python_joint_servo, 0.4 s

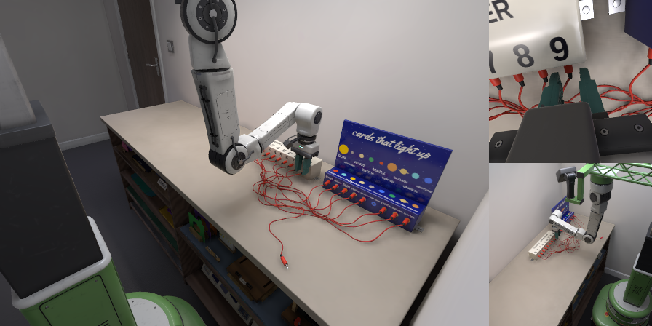R joints 24 1 -27 107 1 -108 3, 701 -46 59, 0 0 -100, 0 -100 0, 25. Torso joints 586. Base. Camera -31 -548 576, 57 66 -50, 76 -65 0
arm.servo_j([0.425, 0.018, -0.480, 1.873, 0.012, -1.888, 0.057])
arm.gripper.move(0.025)
torso.move(0.586)
base.move(0.000, 0.000, 0.000)

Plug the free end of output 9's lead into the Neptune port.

arm.servo_j([0.472, -0.108, -0.424, 2.057, -0.046, -1.956, 0.176])
